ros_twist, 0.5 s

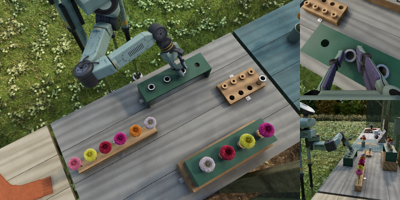R 658 123 128, 56 16 -81, 28 -96 0, 34. Base. Camera 1048 -328 1212, -31 19 -93, 63 78 -5

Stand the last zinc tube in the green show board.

twist: {linear: {x: -0.001, y: 0.000, z: 0.004}, angular: {x: 0.00, y: 0.00, z: 0.00}}
gripper: {position: 0.049}
cmd_vel: {linear: {x: 0.000, y: 0.000}, angular: {z: 0.000}}
